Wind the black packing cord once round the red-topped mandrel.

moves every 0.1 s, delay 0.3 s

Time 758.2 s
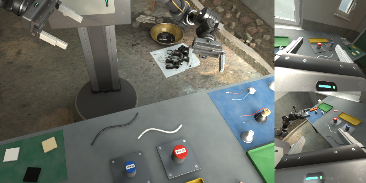C552 R460594379586550486479508403110e343574371 L571634384479507402402495521110e574658505

hold
B502500505
B506500517
B511500533
L502501500 B515501548
B519501560
R502500500 B522501566
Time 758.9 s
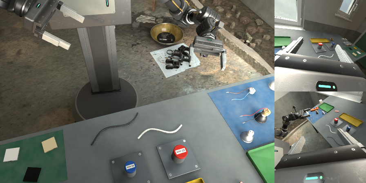C552 R463594378586550488482508402110e346574367 L574634386482507402402495517110e574658507

B523501568
R501500500 L500500500 B523501569
B521501563
B518501554
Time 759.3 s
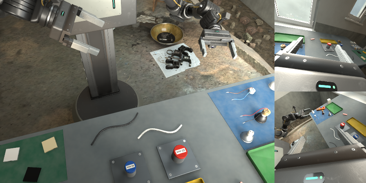C552 R483594373587550504500508400110e367574343 L591634402500507400400495499110e569658519

B513501540
R498499501 L499499500 B508500525
hold
R497499500 L498499499
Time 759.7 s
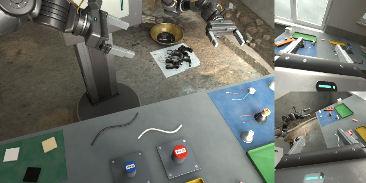C552 R504594371584550520518508402110e396574321 L605634419518507402402495482110e561658532

hold
hold
hold
hold
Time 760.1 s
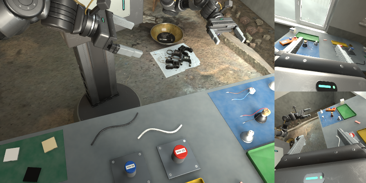C552 R506594372584550522521508403110e404574317 L606634422521507402402495479110e559658534

hold
R495508497500499501460 L489504494502503499460
R491518492499498501460 L478509486504506498460
R486530486498498502460e474519501 L464515478507509498460
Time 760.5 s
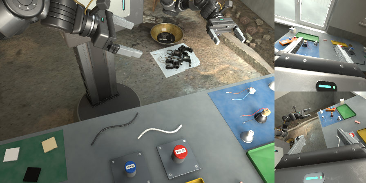C552 R506594372584550522521508402110e403574317 L606634422521507402402495479110e559658534

R482539483498497503460e468523503 L455519473508511497460
R479544481498497503460e463528505 L450521470509512496460
R478545481498496503464e465534507 L449522470510513496470
R478545480498496503500e467533509 L449522470510513496500
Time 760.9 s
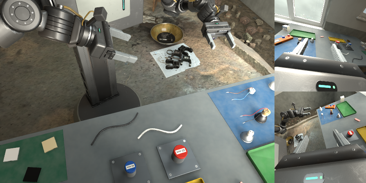C552 R502602368582552523523507403075e398579317 L596639416512513402401498487071e561658533

R479546480498496504500e470529510 L449522471510513497500
R479546480497496504500e471524512 L449522471510513497500e523507462
R479545480497496503500 L450522471510514496500e522507456
R478545481498496503500 L449522471510514496500e518507449
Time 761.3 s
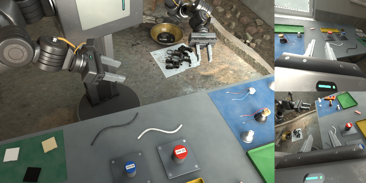C552 R494620361579556526528505404045e384591319 L576647404497525403400504504034e567660525

R478546481498497504500 L449523472510513497500e516508443
R479546480498497504500 L449523472510513497500e513507438
R479545480497496503500 L451522471510513496500
R479545480497496503500 L450522471510514496500e513499434
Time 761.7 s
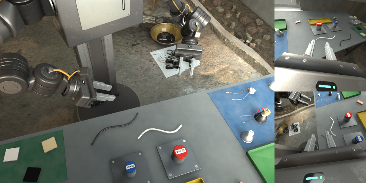C552 R485639353575560528533504406034e373600324 L556656392481538410403507523034e575664508

R478545480497496504500 L450521472510514497500e514491434
R479545481498497504500 L451522473511513497500e512488436
R479544482498497504500 L453523475510513496500e507486437
R481542483497497503500 L459525478510513496500e502487445
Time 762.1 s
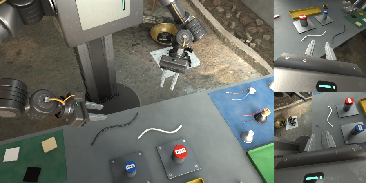C552 R477657345570565530538502407034e367605329 L536665380468551420409508541034e579667483

R483540485497496504500 L464528482510513497500e500487453
R487536488497496504500 L472530486510513497500
R490532491498496504500 L477530489510513497500
R493526493498497503500 L482526492508511497500
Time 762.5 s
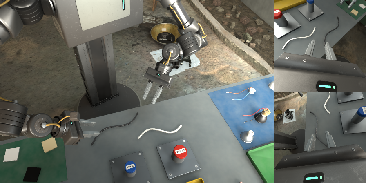C552 R469674338566569531542501409034e365609331 L518675371458563434418506557034e582662459

R494519495498498502500 L486520494506508498500e494495480
R496510498 L492511497e499495489
hold
L500500501500500500500
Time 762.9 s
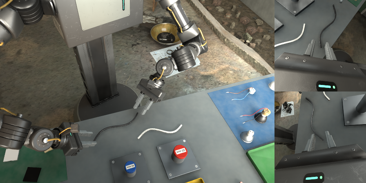C552 R465686334561572532547501412034e367613330 L509686366452572450429501570034e578660446

hold
R500500499
R500501499 L500501500
R502503500 L499503499
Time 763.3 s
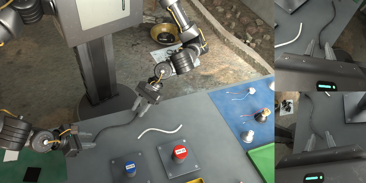C552 R465688334560573532547500412034e367614330 L508688366451573452430500572034e578659443

R503504501 L499504499
R503505502 L498505499
R502505501 L498505499
R501506501 L498505499
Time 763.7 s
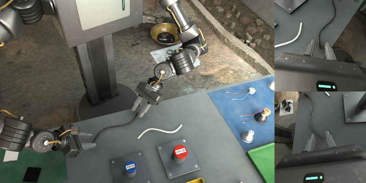C552 R465688334560573532547500412034e367614330 L507688366451573452430500572034e578659443

R501505500 L499505499
R501505501 L500506500
R500505500 L500506500
R500506500 L500505500
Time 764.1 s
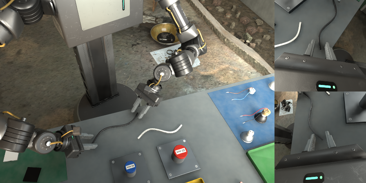C552 R466691334560573532547500412034e369616330 L507690365451573452430500572034e577660444

R500505500 L500505500
R500505501 L500506500
R500500500 L500500500
hold
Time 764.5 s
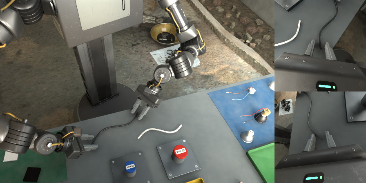C552 R466692334560573532547500412034e369617330 L507692365451573452430500572034e576661445

hold
hold
hold
hold
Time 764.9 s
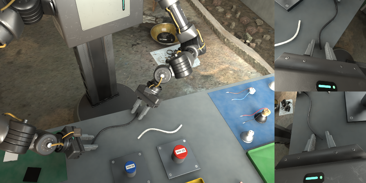C552 R466692334560573532547500412034e369617330 L507692365451573452430500572034e576661445

R500500501500500500466 L500500500500500500466
hold
hold
hold
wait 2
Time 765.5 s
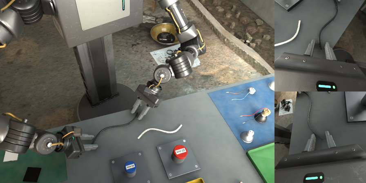C552 R466692334560573532547500412029e369617330 L507692365451573452430500572031e576661445

hold
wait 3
R500493499500501500500 L501493500
R501485499500502500500 L502484500501499500500
R503475498500504500500 L505473499500498500500
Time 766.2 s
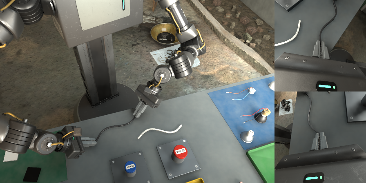C552 R466692334560573532547500412004e369617330 L507692365451573452430500572004e576661445

R506469497500505500500 L509468498500497500500e522471482
R513467494500506500500 L518466494500497500500e532459482
R521468491500506500500 L528468490501497500500e532458487
R532475487500506500500 L537476485501497500500e526468497
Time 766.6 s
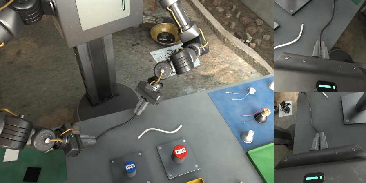C552 R466686334561573530543500410004e368614330 L508685365452573451429500570004e578658442

R540482484500506500500 L543485482500496500500
R546490483500506500500 L549491479500496500500
R548494482500506500500 L550495479500496500500
R548498482500506500500 L551498479500497500500
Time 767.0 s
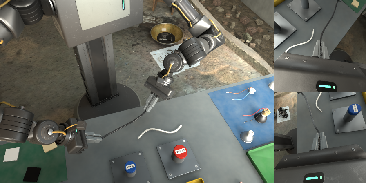C552 R476674330564573524536500407004e371611328 L520674361455574450426500567004e590643437

R548501481500507500500 L550502479500497500500
R547504482499506500500 L548505479499497500500
R544506483499506500500 L546509481499496500500
R541510485499505500500 L542514483
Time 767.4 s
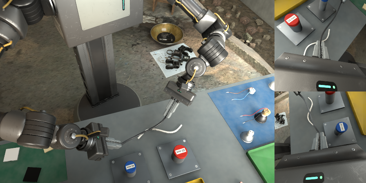C552 R495673322565573520528501404004e387613322 L539672352457574448423499564004e596637440

R536513487500505500500 L537517485500497499500e498502498
R529513489500504500500 L529516488e496504496
R520510492 L521512491500498500500
R510505496499502500500 L511506495
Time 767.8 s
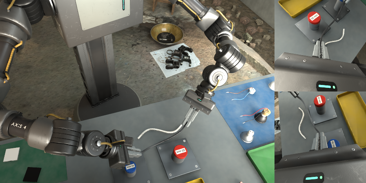C552 R512675316566573515521500402003e404616319 L557677345458573446420499561004e598634441

R504501499
R500500500
hold
hold
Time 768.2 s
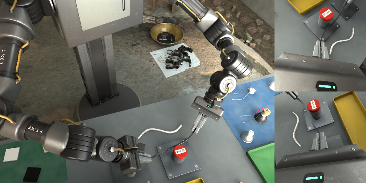C552 R519679313567573512518500402003e413618319 L565681341459573445419499559004e597635440

R505500492500501499500 L501503499500500499500
R511500483500502499500 L502506497
R520500474500505498500 L502510495500501499500
R527501469500507498500 L502512493500502500500
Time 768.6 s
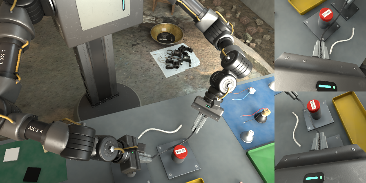C552 R520679313567573512517500402003e413619319 L565681341460573445419500559004e597635440

R535501471500507498500 L501512493500502500500
R541500475500507499500 L500510494
R545499484500508499500 L498509496
R547499492499508499500 L496508497
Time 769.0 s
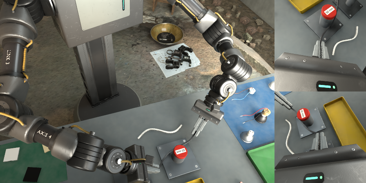C552 R528679303569572508511500401003e421618320 L565685339459574446420500560004e596636438

R547498503499507498500 L495506497
R545498511499506498500 L494504497
R541498521 L494503496500501500500
R535498528500503500500 L494502496
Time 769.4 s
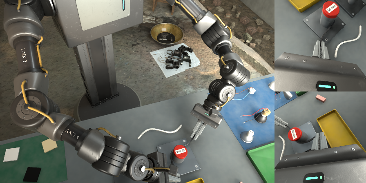C552 R546679297571570502502501400003e439618323 L564688337459574446420500561004e594637436

R526498535500501500500 L494501496
R518498539500499500500 L493501496
R507498540500496500500 L492500496500501500500
R498499539500495501500 L491500496500502500500
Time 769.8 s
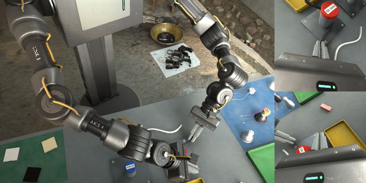C552 R561679306572570498496500400003e453618328 L562690336459574446421500561004e593637434

R489500536500494501500 L491500496500503500500
R482500532500493501500 L491500495500503500500
R476500526500492501500 L489500496500503500500
R473501520500491501500 L486499497500504500500
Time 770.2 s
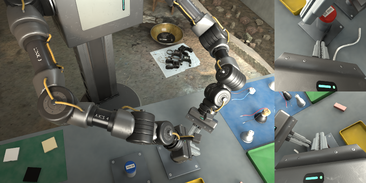C552 R563678321571570501501500400003e453621329 L559690334458573447422500563004e591637432

R472503512501489501500 L485499498500505500500
R471504507501488502500 L486499497500505500500
R473507501500488502500 L487501497500505500500
R476510497500488502500 L489501497500505500500
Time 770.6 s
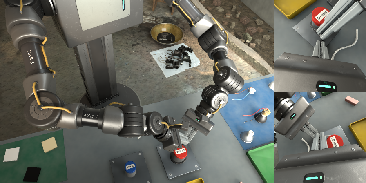C552 R554678331570571508512499401003e445622326 L554690333455573449425500566004e590637429

R480512492500489501500 L491500498500504500500
R484512490500491501500 L493499497500503500500
R487513487500493500500 L495499498500502500500
R490512487500495500500 L496500498500502500500
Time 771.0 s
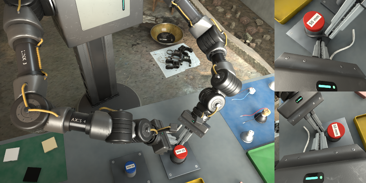C552 R543682331566573520528500404003e437621323 L549690332452573453430500572004e587636426

R493510489500496500500 L497500499
R496507492 L498500499
L499500500
R498501498
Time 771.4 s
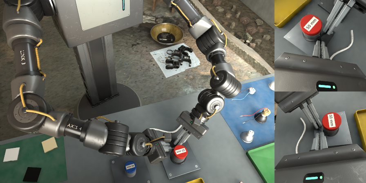C552 R539686326564573526537500407003e436621323 L547690331450573454432500574004e586635424

hold
hold
R498500499500500501510 L500500500500500500510
L500499500500500500509
hold
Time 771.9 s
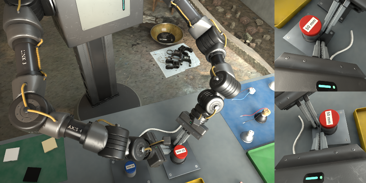C552 R538688325563573526538500408003e436621323 L547690331450573454432500574004e586635423

hold
R500500500
L500500498
R499498500 L501498499
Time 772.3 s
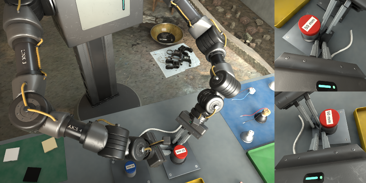C552 R538688325563573526538500408013e436621323 L547690331450574454433500574013e586635423

R496494499 L502494501
R493489498 L504488504
R490485499 L505483507
R490484499 L506483509
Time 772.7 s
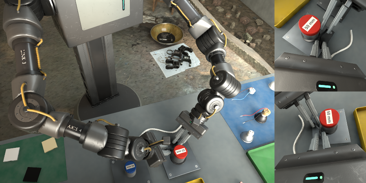C552 R538688325563573526538501408013e436621323 L547690331450574455433500574013e586635423

R491485499 L505485508
R494490499 L503490505
R497495499 L501495502
L500499501
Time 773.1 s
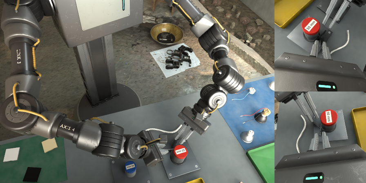C552 R534682324563573526538500408013e432618321 L549684333450573454432500574013e589633426

hold
hold
R496494501500500500540 L501494504500500500540
R492488501500500500540 L503488508500500500540
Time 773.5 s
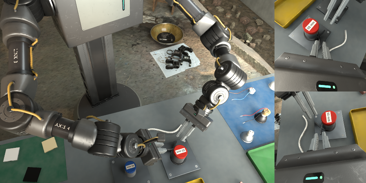C552 R533680324563573526538501408013e430617320 L550682335450573454432500574013e591633427

R487479501500500499540 L505479513500500500540
R483474502500500499540 L507474516500500500540
R481471502500499500530 L508471518500500500534
R482471502500499500500 L507472517
